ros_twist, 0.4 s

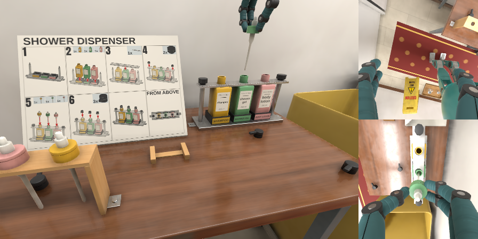R 547 -448 290, 1 1 -100, 98 -22 1, 25, tips 0 -23 145, 12 19 146, -12 19 146. L 343 380 352, 0 0 -100, 0 -100 0, 126, tips 0 75 145, 12 -74 147, -12 -74 147. Base. Head -27 27. Camera 190 -42 265, 79 -40 -45, -45 -89 0

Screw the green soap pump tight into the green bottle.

right_twist: {linear: {x: 0.002, y: -0.002, z: -0.017}, angular: {x: 0.00, y: 0.00, z: 0.00}}
right_gripper: {position: 0.010}
right_thumb: {thumb_x: 0.000, thumb_y: 0.000, thumb_z: 0.000}
right_index: {index_x: 0.000, index_y: 0.000, index_z: 0.000}
right_middle: {middle_x: 0.000, middle_y: 0.000, middle_z: 0.000}
left_twist: {linear: {x: 0.000, y: 0.000, z: 0.000}, angular: {x: 0.00, y: 0.00, z: 0.00}}
left_gripper: {position: 0.126}
left_thumb: {thumb_x: 0.000, thumb_y: 0.000, thumb_z: 0.000}
left_index: {index_x: 0.000, index_y: 0.000, index_z: 0.000}
left_middle: {middle_x: 0.000, middle_y: 0.000, middle_z: 0.000}
cmd_vel: {linear: {x: 0.000, y: 0.000}, angular: {z: 0.000}}
head: {pan: 0.00, tilt: 0.00}
